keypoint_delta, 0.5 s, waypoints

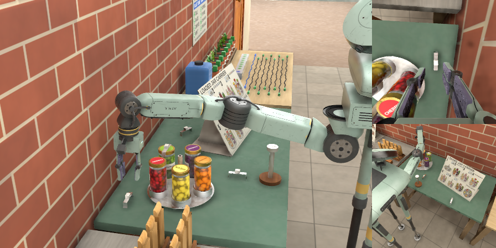R -193 736 1274, -5 100 1, -98 -5 19, 40. Base. Camera 848, 0 40 92, 100 1 0

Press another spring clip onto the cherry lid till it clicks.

R493524502497501501497500500 B500500500
